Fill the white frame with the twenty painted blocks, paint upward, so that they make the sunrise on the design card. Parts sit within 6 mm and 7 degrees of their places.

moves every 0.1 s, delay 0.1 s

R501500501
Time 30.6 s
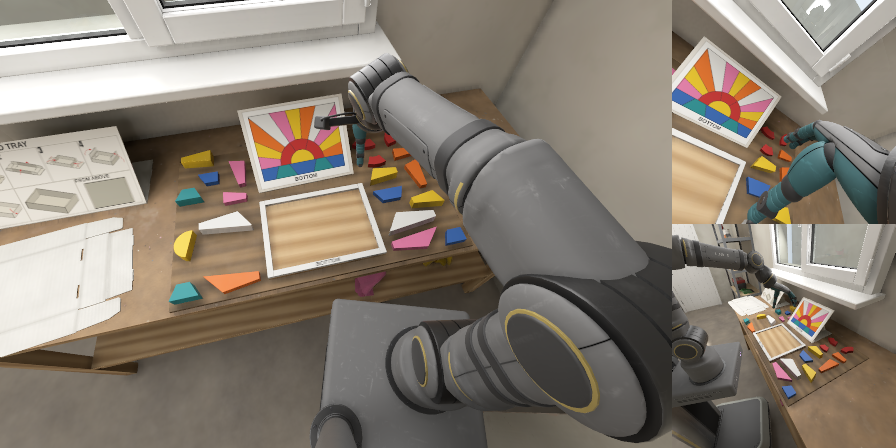C559 R515596354500600500508500600080t513490603i518589604m503590605e544539256

R506502502t500506501i500494501m500494500
R515506504t500511501i500489501m500488500
R528512508t500511501i500488501m500488500
R542518512t500512500i500489500m500488500
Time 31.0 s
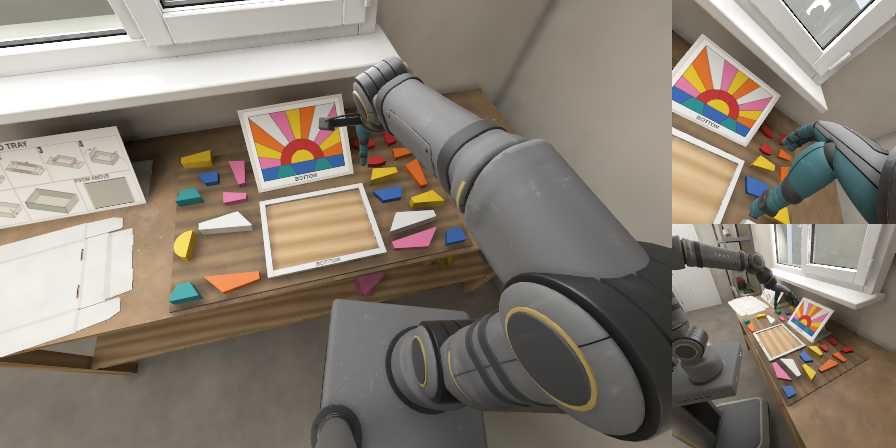C560 R516603358500600500510500599065t513500605i518578606m503578605e538543257

R555524512t500505500i500498500m500499500
R566529510t501518500i500489500m500495500
R572531503t500502500i500498500
R574531495t500512500i500493500m500494500
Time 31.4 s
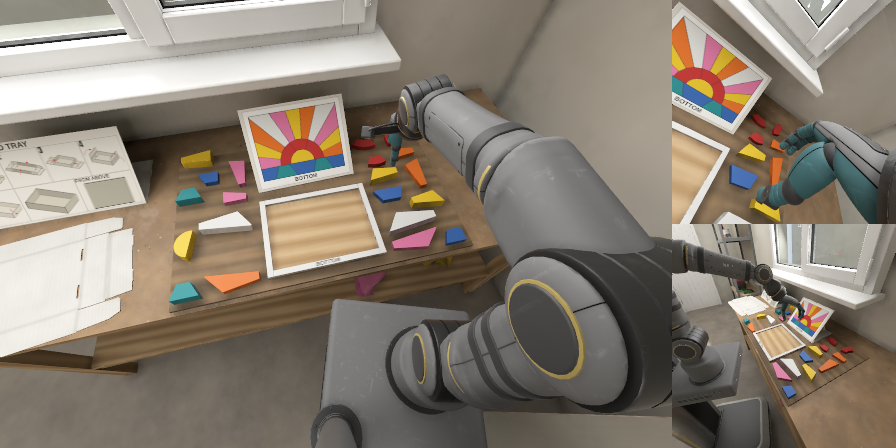C559 R539607359500600500508500600047t513512605i518570606m503574605e545539258

R574530485t500495500i500503500m500498500
R572529476
R570528467m500501500
R567527461
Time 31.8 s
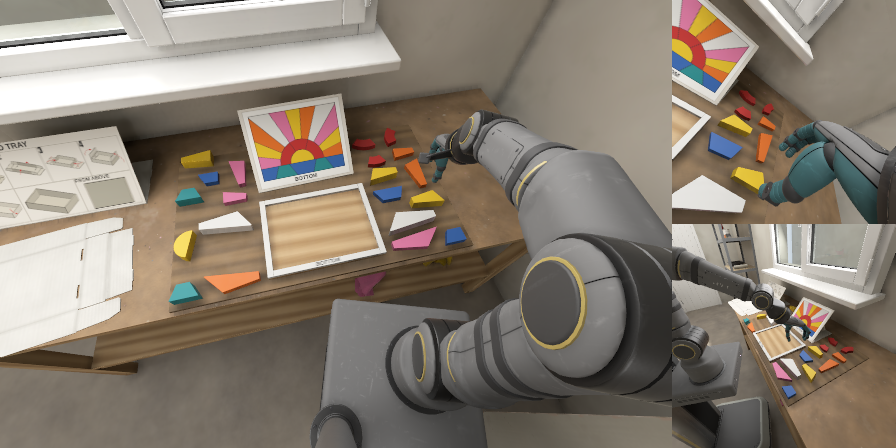C559 R564617353499600500508500600051t513508605i518572606m503572605e548539257

R565527457
R563527455
R562527454
R560527452
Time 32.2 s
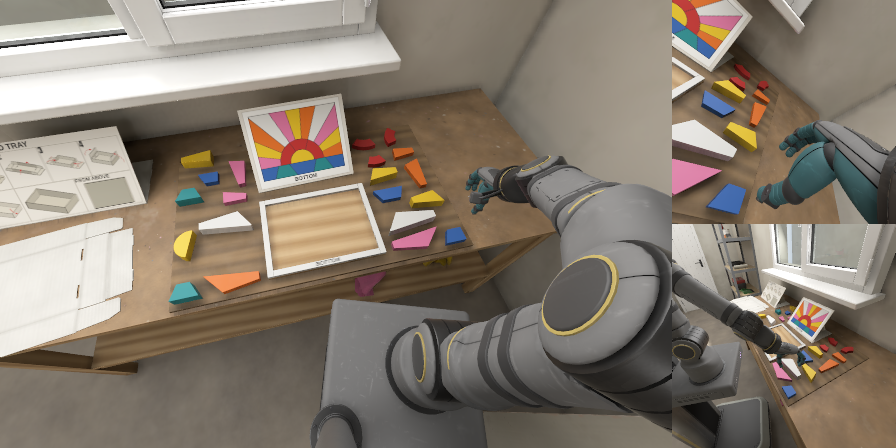C559 R586626338499600500508500600052t513507605i518572606m503572605e551539256

R559528451
R557528450
R552527454
R545525460
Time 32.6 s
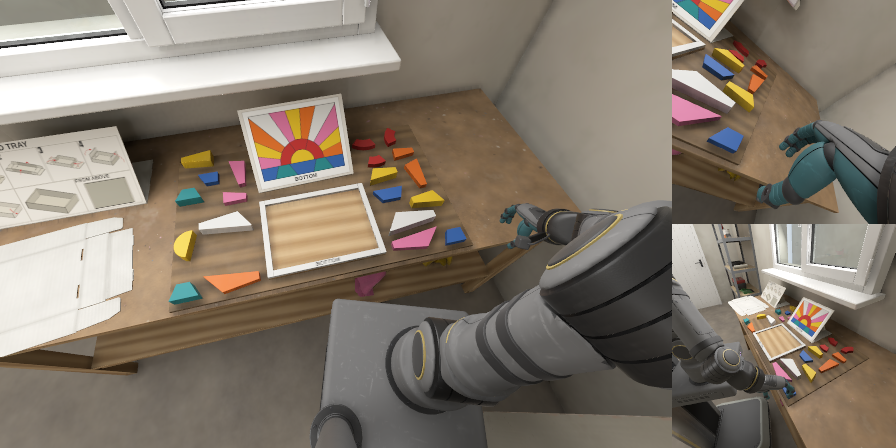C559 R605636322499600500508500600052t513507605i518572606m503572605e554540265

R533522471
R521519482
R510514492
hold
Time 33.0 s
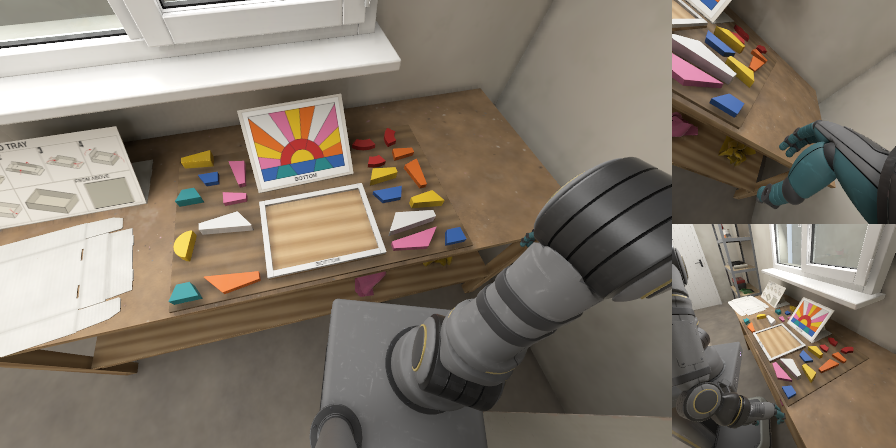C559 R614643314500600500508500600052t513507605i518572606m503572605e559543276

R501503500
hold
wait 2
B501500505
B503502518
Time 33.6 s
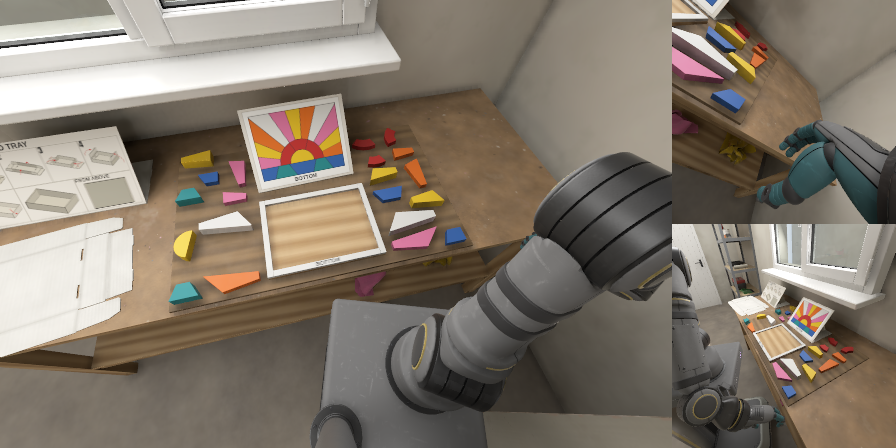C559 R614644314500600500508500600052t513507605i518572606m503572605e559543277

B505504536
B507505552
B508506562
B509507567
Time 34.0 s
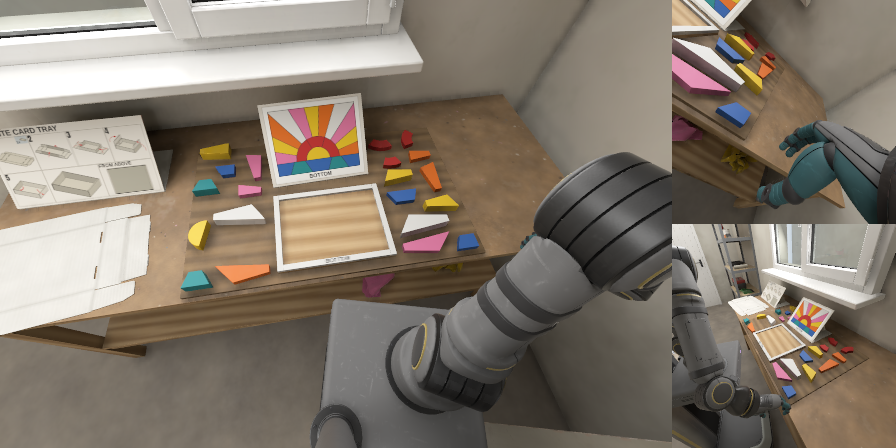C560 R606648318500600500506500600052t513507605i518572606m503572605e550547281

B509507566
B508506560
B506505548
B504503531
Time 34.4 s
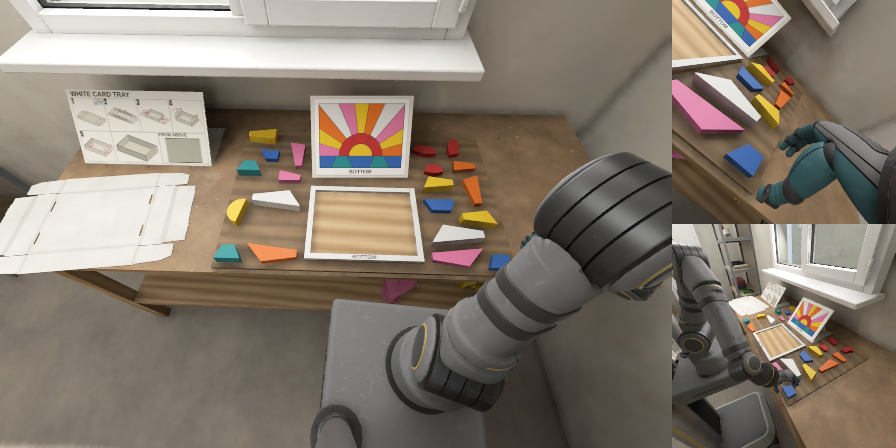C559 R607653317500600500506500600052t513507605i518572606m503572605e553553279

hold
hold
hold
hold
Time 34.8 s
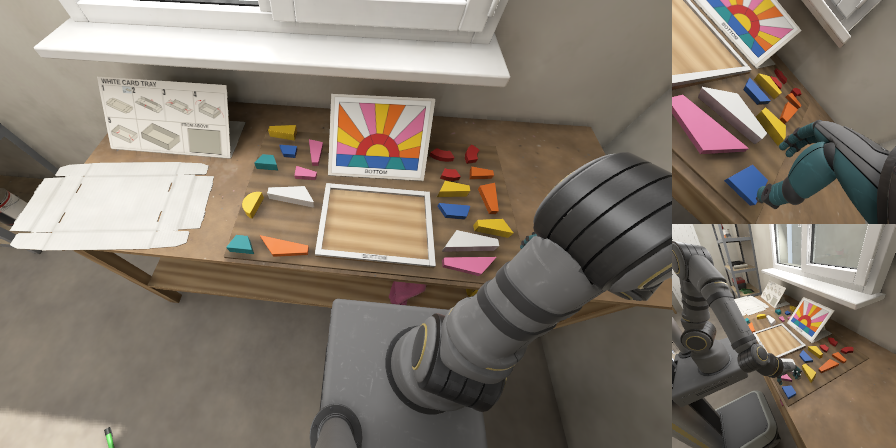C560 R612653312500600500509500600052t513507605i518572606m503572605e556552276

R500502500i500501500m500499500
R501510499t500501500
R501520498500501500500t500507500i500497500m500497500
R502525499t500500499i500501500m500499500
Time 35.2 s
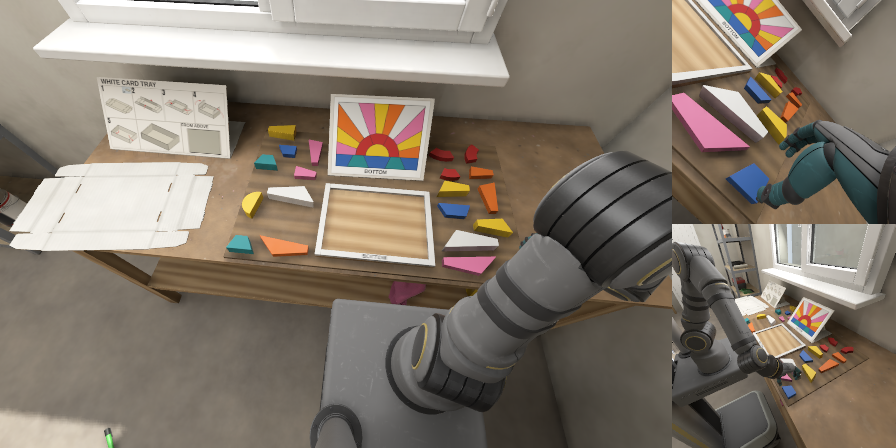C560 R612655312500600500509500600051t513508605i518573606m503571605e558553278

R501523500t500507500i500496500m500497500
R501515500t500497500i500500499m500501500
hold
Ri500501500
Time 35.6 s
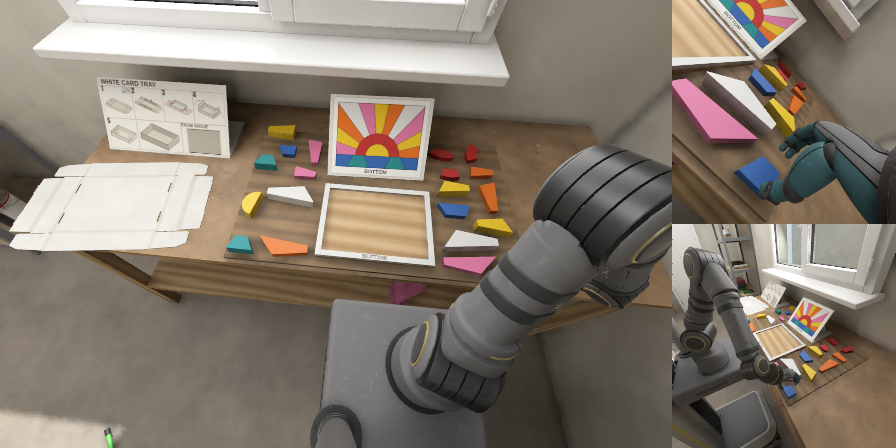C560 R612662312500600500510500600048t513510605i518571605m503570605e561556283

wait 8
R500500501
hold
hold
R500505501t500498500i500502500m500502500
R500511501
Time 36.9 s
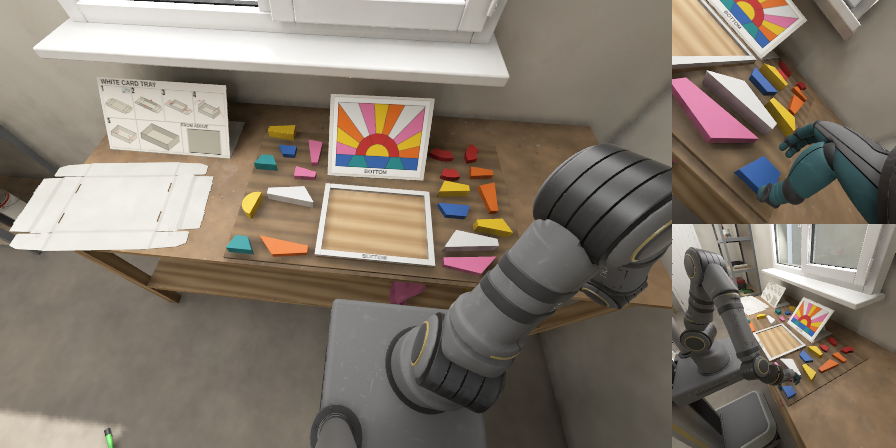C560 R612662312500600500510500600051t513508605i518572606m503571605e561556283

R500517501
R500520501
R500519501
R500515501
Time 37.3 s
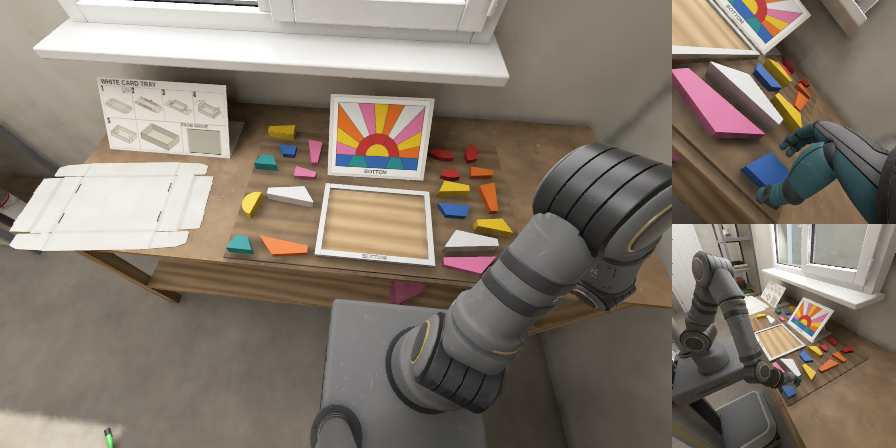C560 R612668312500600500509500600054t513506605i518573606m503573605e564560287

hold
R500504500
R500501500
hold
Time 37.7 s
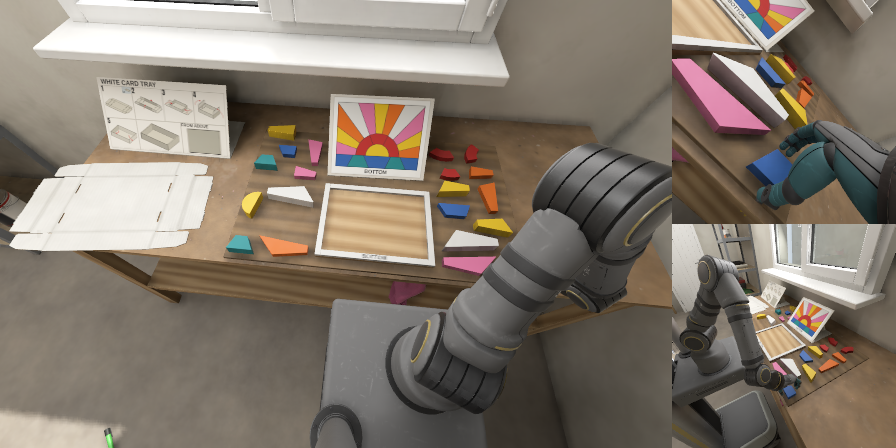C560 R612670312500600500510500600054t513506605i518573606m503573605e566561289

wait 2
R500501500
R500502501
R501503501
R501503501
R501503501
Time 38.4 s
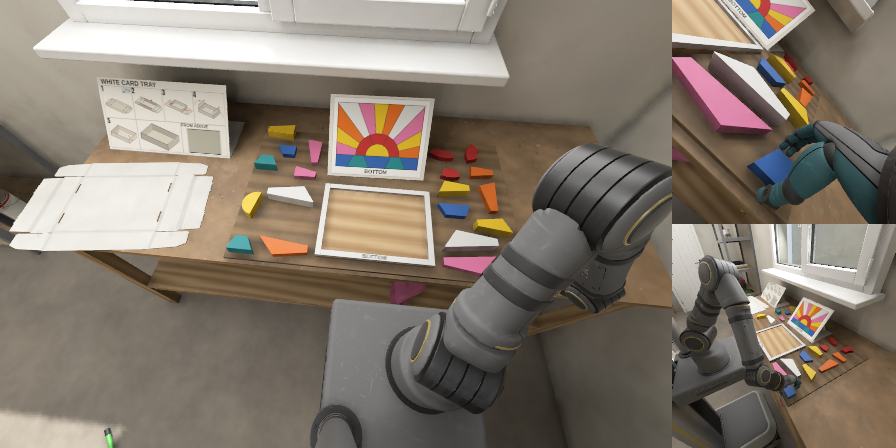C560 R612671312500600500510500600054t513506605i518573606m503573605e566562289

R500503501
R500503500
R500503500
R500503500
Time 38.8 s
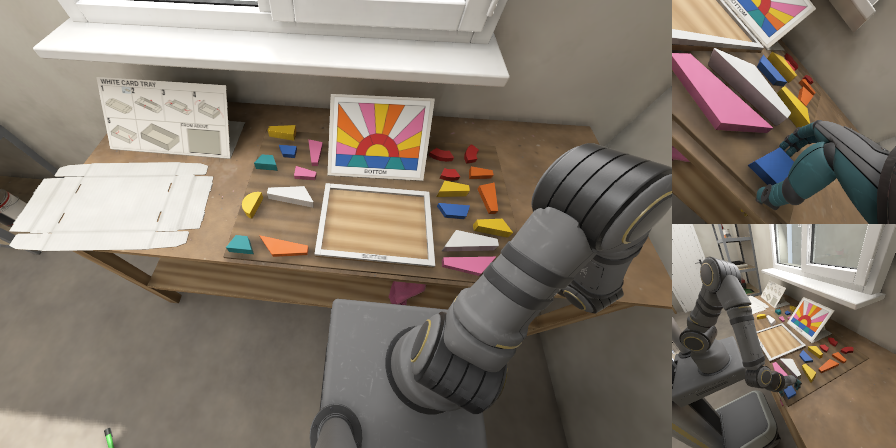C560 R612672312500600500510500600054t513506605i518573606m503573605e567562290

R500503501
R500503500
R500500500
hold
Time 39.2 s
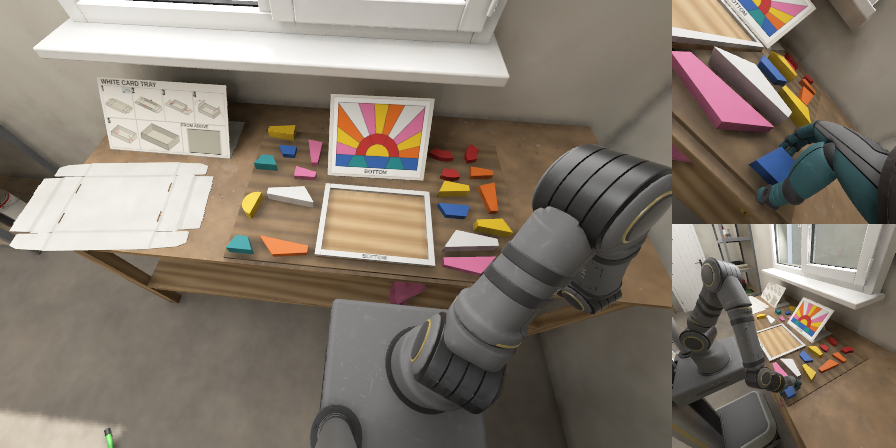C560 R612673312500600501510499600054t513506605i518573606m503573605e567563290

Rm500501501
hold
R500500501m500501500
hold
R499499501
R499496500
R499493500
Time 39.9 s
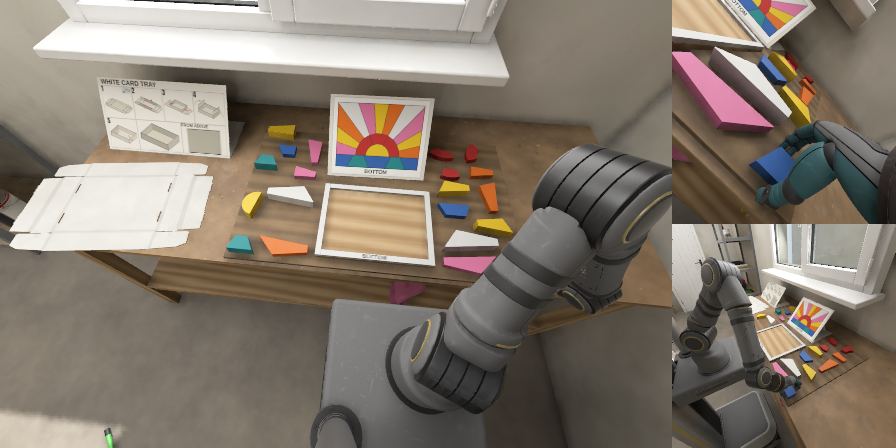C560 R612672312500600500510500600055t513506605i518573606m503573605e567562290

hold
hold
R500499500
hold
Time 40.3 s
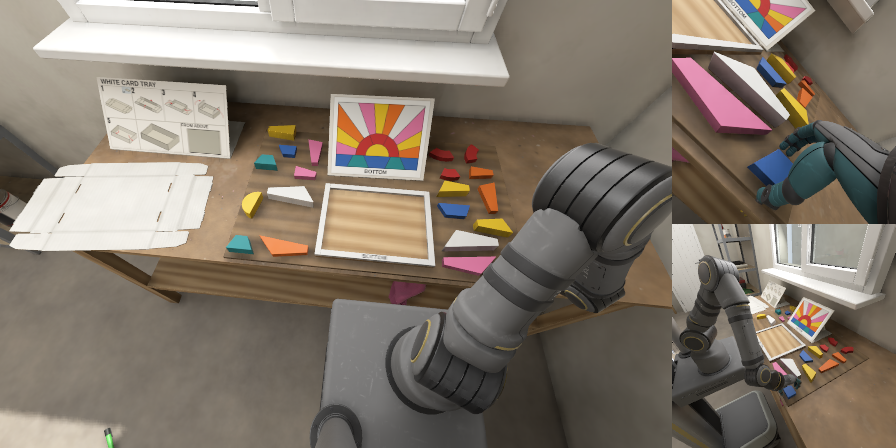C560 R612671312500600500510500600055t513506605i518573606m503574605e566561289

hold
R500500500500499500500t500502500i500497500m500496500
Rt500503500i500496500m500495500
Rm500495500
Rt500503500i500496500m500495500
Rt500503500i500496500m500495500
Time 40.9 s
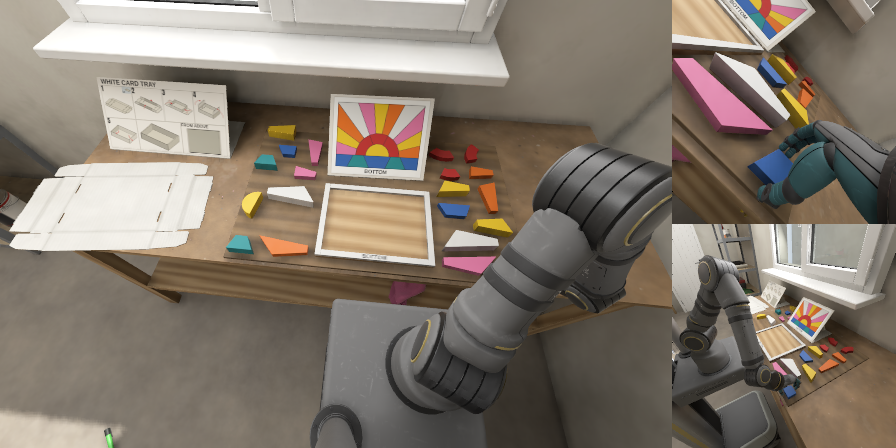C560 R612671312500600500509500600048t513508605i518570606m504569605e566561289

Rt500503500i500496500m500495500
Rt500504500i500495500m500495500
Rt500504500i500495500m500495500
Rt500504500i500494500m500495500
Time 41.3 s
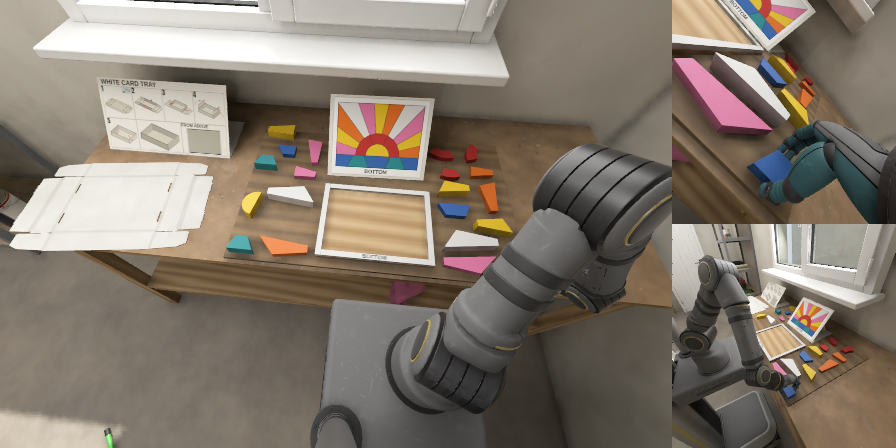C560 R612671312500600500509500600039t513512605i518565606m504563605e566561289

Rt500501500i500494500m500499500
Rt499500500i500496500
Rt500505499m500499499
Rt500510498i500496498m500497499
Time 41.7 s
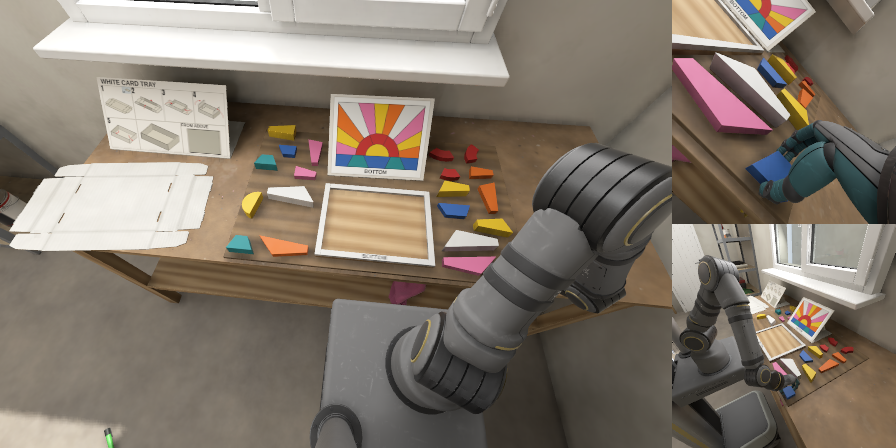C560 R612671312500600500509500600037t513511605i518561606m504562605e566561289

Rt501514498i500494498m500496499
R500497501t501512498
R500488501i500492499m500495499
R498476501500499500500
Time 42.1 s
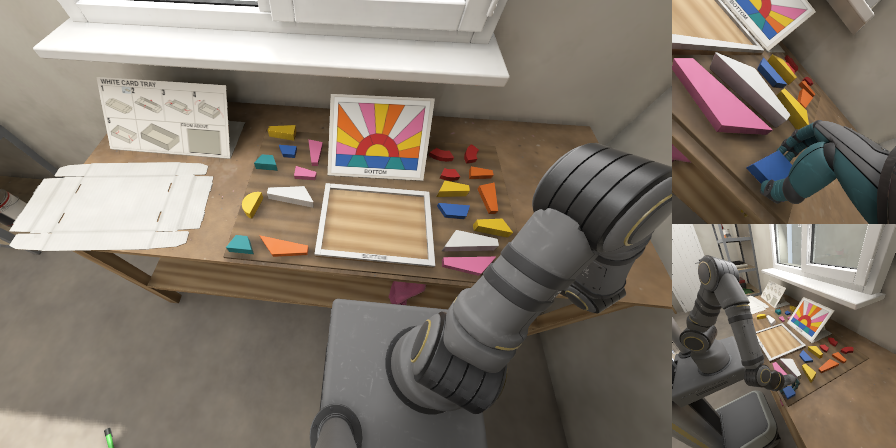C560 R612670312500600500509500600035t513514604i518561605m504561605e565561288

R491464502500493500500
R480460504500484500500
R463469507499471500500
R450482509499461501500
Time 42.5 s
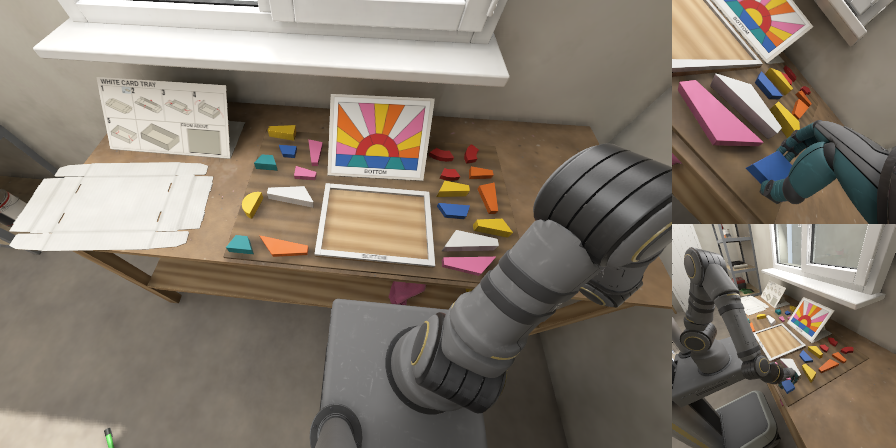C560 R608659313501600500498500600034t513513604i518560605m503561605e558554279

R442493510499454501500
R439498510500452501500
R439499510500451501500
R438500511500451501500
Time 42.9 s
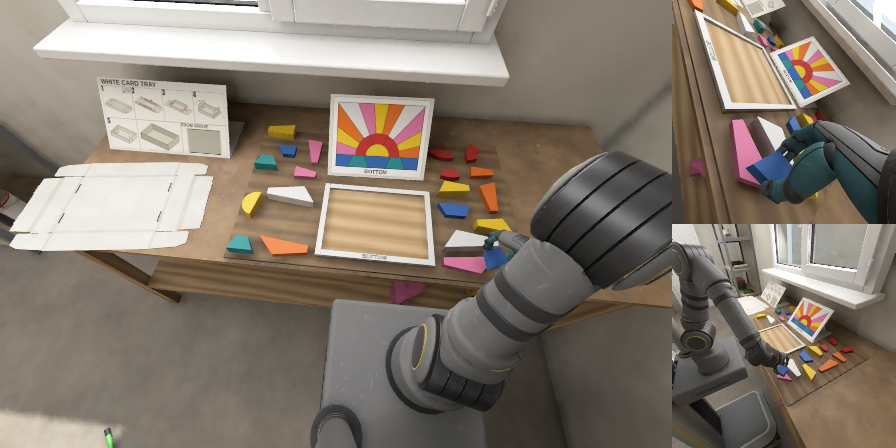C560 R589656316501600500449500586034t513513604i518560605m503561605e554552276

R438500511500451501500
R438500511500451501500
R438500510500451501500
R439500510500451500500
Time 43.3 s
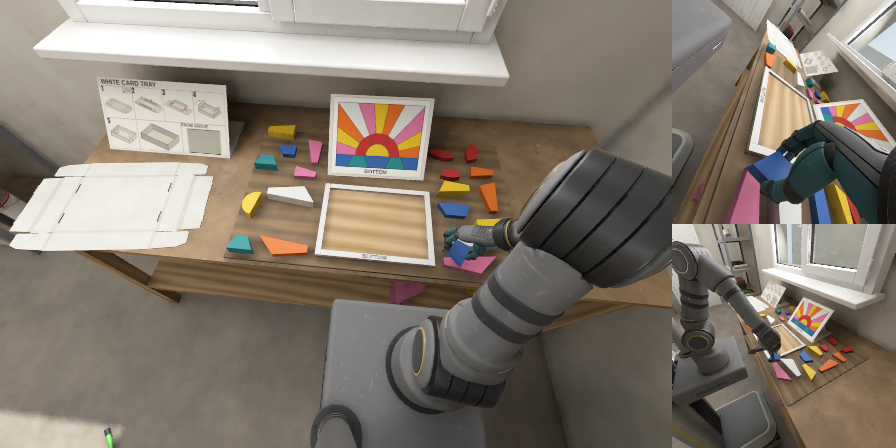C560 R568656319500600500410500544034t513513604i518560605m503561605e551552278

R439500510500451500500
R439500510499452500500e481505517
R439500511499452501500e479507519
R439500511500452501500e477508519
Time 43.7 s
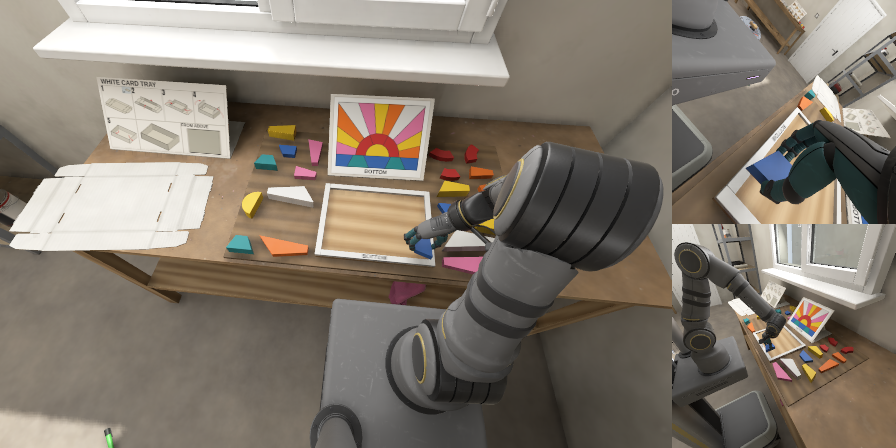C560 R544656323501600500402501481034t513513604i518560605m503561605e545553282

R440500510500452501500
R440500510500452501500
R440500510500452500500
R439500510500453500500
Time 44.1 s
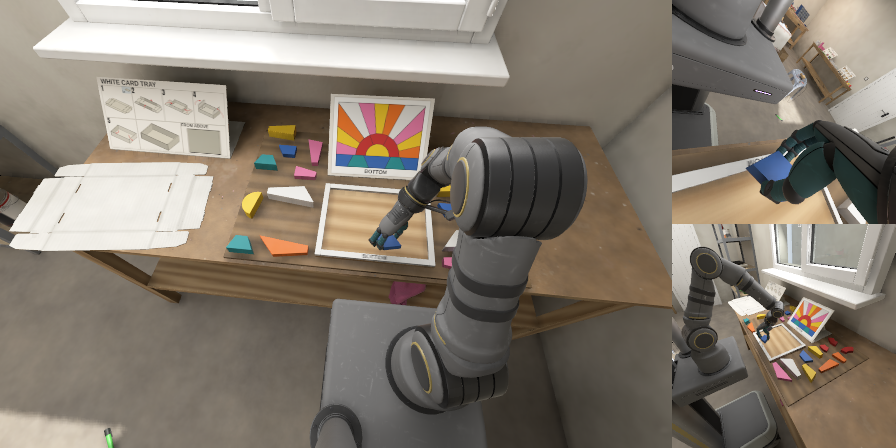C560 R526656326501600500423500436034t513513604i518560605m503561605e536557289

R440501510500453501500
R442505510500455501500
R450514509500460501500
R461521506500469500500e470525517
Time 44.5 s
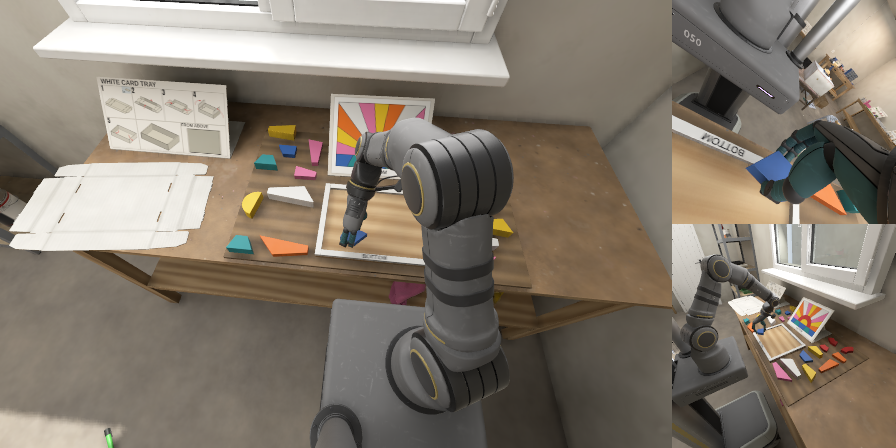C560 R506657329501600500469500405034t513513604i518560605m503561605e526564296

R476523504501481500500
R489519502501491500500
hold
R501505500t502512498i499493498
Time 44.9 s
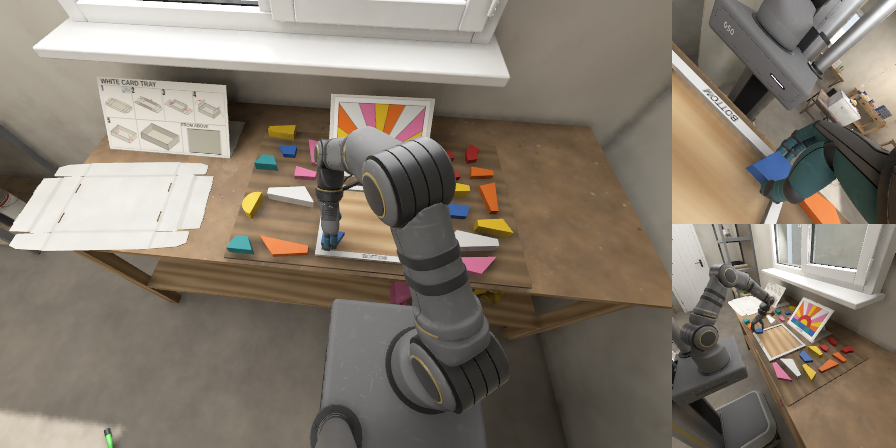C560 R498665330501600500491500400034t513513604i518560605m503561605e521570300

R501501500
hold
hold
hold
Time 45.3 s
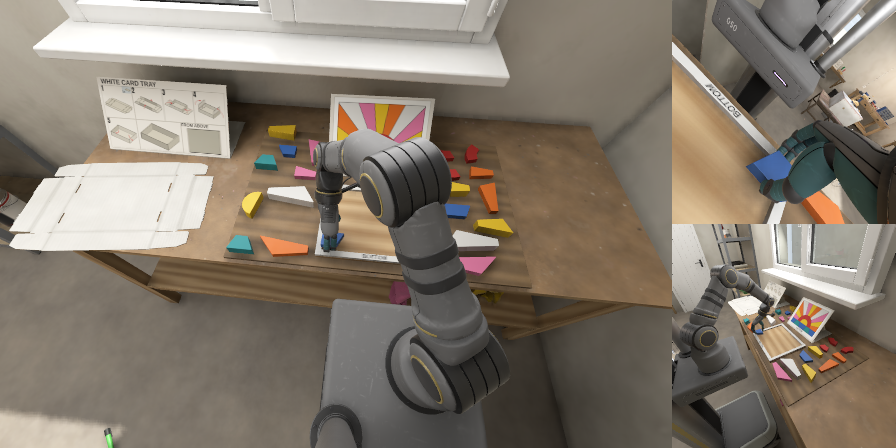C560 R497665330501600500491500400034t514514604i517561605m503561605e520570300

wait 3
Rt499511499
hold
R501499500
R502499500
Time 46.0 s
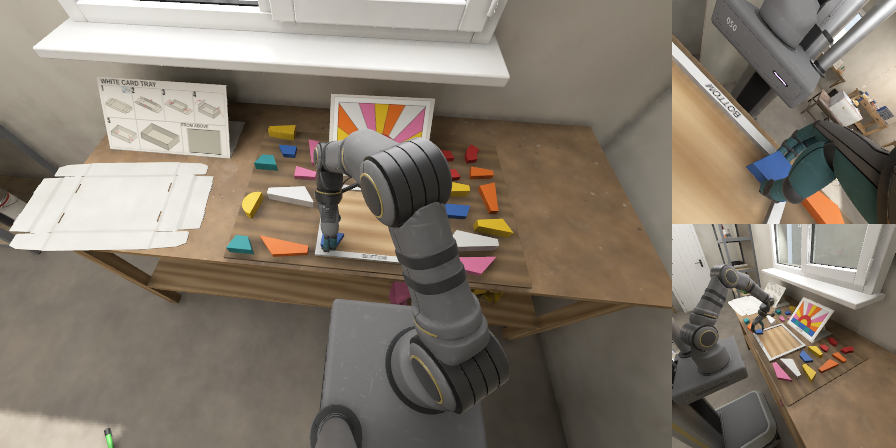C560 R497665330501600500491500400034t513513605i517561605m503560605e520570300

hold
hold
hold
hold
R501500499500499501500
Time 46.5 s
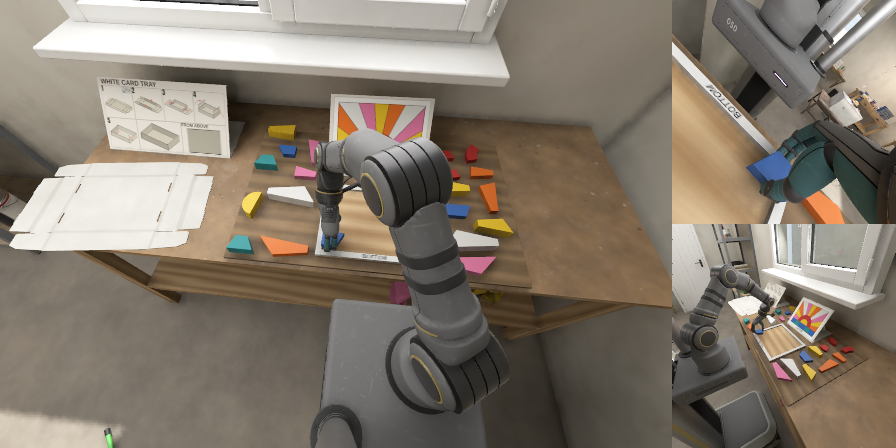C560 R498665330501600500491500400034t513513605i517560605m503560605e521570300

R502500499501499502500
R502500499501498502500
R503501499501498503500
hold
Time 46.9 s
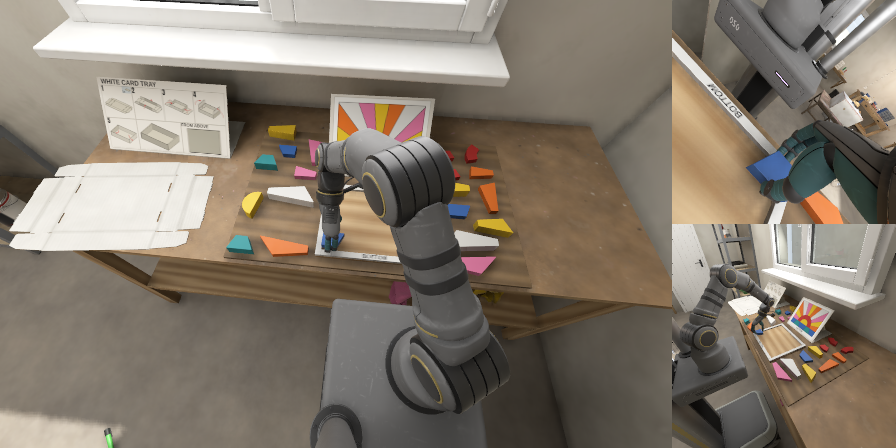C560 R498665330498600501493501400034t513513605i517560605m503560605e521569299

R503502500501499502500
R502503500501499502500
R501505499
R500505499
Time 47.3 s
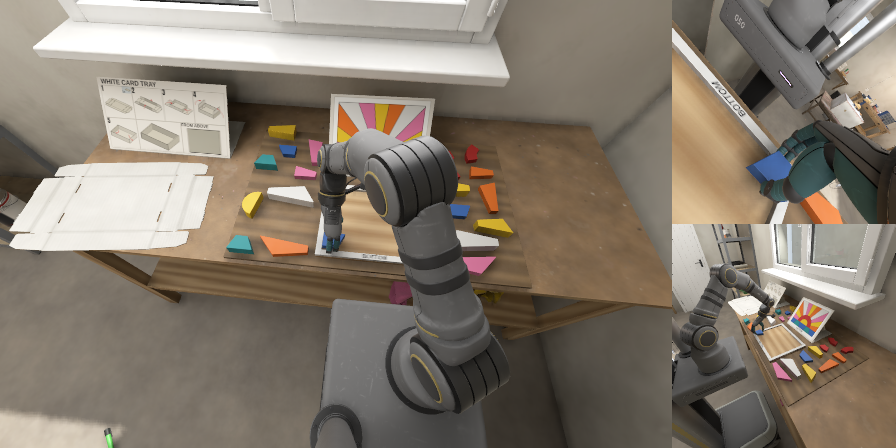C560 R498666330496600502494502400034t513513605i517560605m503560605e522569300

R500505499
R500504500
R500502500
hold
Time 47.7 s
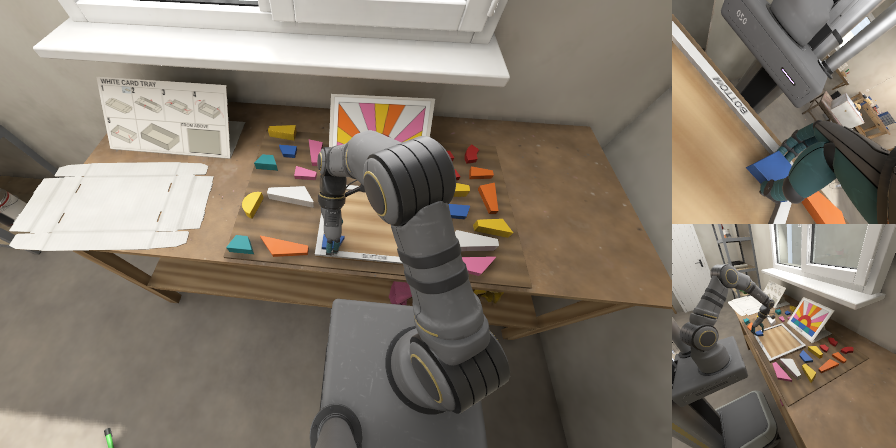C560 R498668329496600502494502400034t513513605i518560605m503560605e521570300

hold
Rt500508499i500496499m500497499
Rt500502500i500499500m500499500
Rt500499500i500501500m500501500
Rt500499500i500502500m500502500
Rt500498500i500503500m500503500
